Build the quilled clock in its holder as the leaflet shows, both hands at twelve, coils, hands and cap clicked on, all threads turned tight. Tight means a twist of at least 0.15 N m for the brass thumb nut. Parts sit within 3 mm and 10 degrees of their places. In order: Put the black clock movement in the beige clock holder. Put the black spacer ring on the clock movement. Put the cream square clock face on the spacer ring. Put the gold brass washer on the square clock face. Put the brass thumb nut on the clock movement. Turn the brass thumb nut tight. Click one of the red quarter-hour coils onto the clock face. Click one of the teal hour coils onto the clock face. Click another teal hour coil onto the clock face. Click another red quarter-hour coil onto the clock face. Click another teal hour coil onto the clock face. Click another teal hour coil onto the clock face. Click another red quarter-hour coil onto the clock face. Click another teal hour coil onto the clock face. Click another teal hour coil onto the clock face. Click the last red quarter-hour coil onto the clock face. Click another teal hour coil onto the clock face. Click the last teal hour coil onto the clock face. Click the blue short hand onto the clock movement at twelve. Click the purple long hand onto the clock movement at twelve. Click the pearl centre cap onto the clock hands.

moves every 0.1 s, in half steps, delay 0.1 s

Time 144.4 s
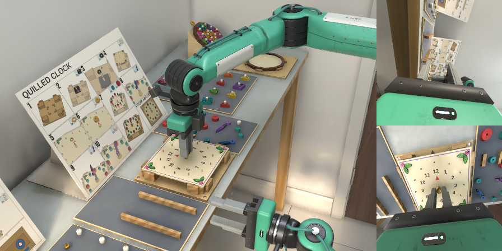C533 R492682490500600500542500591015e565620549 L506678436409500542500400499044e582701327

R503510501
R503512501
R503510501
R502506499
R502504499
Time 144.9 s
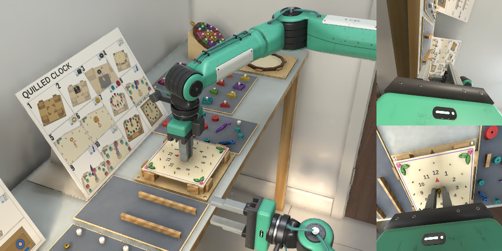C533 R492685490499600500542500591015e565621549 L506678436409500542500400499044e582701327

hold
hold
R502502499500500500506
hold
hold
hold
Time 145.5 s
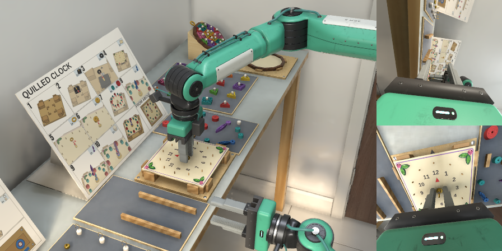C533 R492685490500600500542501591020e565621549 L506678436409500542500400499044e582701327

R503492501
R503476501
R502456499e501474502
R502444499e496470497
R501450506500496500500e502478504
R501468520500488500500e506484508
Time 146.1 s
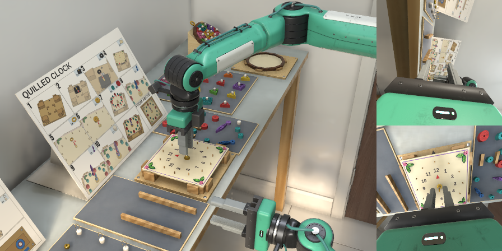C533 R492675490499600500541501591021e565616549 L506678436409500542500400499044e582701327

R500482540500472500511
R499488561499452498500
R497492575499434498500
R497496580500424500500
R498498581503418501500e522500527
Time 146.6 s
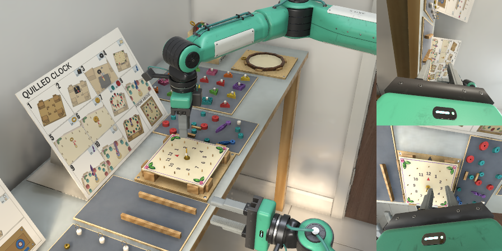C533 R491671505500600499499501600032e571615557 L506678436409500542500400499044e582701327

R498500581503414501500e524494526
R496498582502412499500e522496522
R496498582502414499500e521502521
R497498580500414500500e518504518
R498498581500414500500e514502515
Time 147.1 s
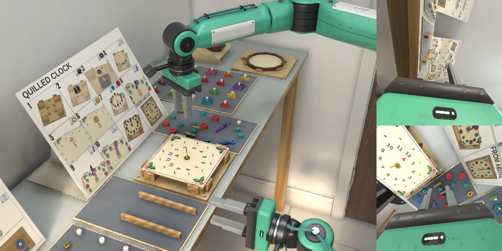C533 R490672528500600500426500567032e577614563 L506678436409500542500400499044e582701327

R496498582501414502500e514504515
R496498582501414502500e512504512
R496504578501414502500e507504505
R498514577501414502500e504508507
R497524562501418502500
